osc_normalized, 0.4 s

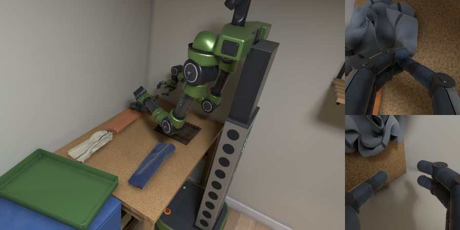R 563 -288 145, 75 0 -67, 67 0 75, 40, tips 0 -29 146, 12 28 146, -12 28 146. L 511 -106 80, 28 -67 -68, -93 -1 -38, 0, tips 0 2 144, 12 0 145, -12 -3 147. Base. Camera -251 1121 939, 37 -77 -52, -86 -50 13

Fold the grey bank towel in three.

[-0.007, 0.009, -0.009, 0.002, 0.007, 0.000, 0.37, 0.000, 0.000, 0.000, 0.000, 0.000, 0.000, 0.000, 0.000, 0.000, -0.007, 0.022, 0.002, 0.007, -0.001, 0.000, 1.00, 0.000, 0.000, 0.000, 0.000, 0.000, 0.000, 0.000, 0.000, 0.000, 0.000, 0.000, 0.000]
